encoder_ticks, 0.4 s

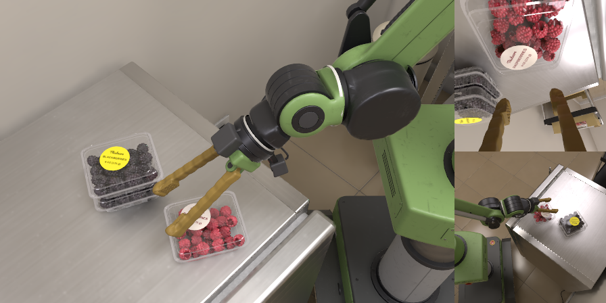R joints 79 9 148 11 41 165, 163 -602 95, 27 -72 -64, 94 35 0, 60. Torso joints 179. Camera 517 -509 715, -60 -1 -80, 0 100 -1
2952,2155,3731,2172,2517,3927,60,179

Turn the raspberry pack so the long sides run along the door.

2969,2154,3734,2195,2516,3903,60,179
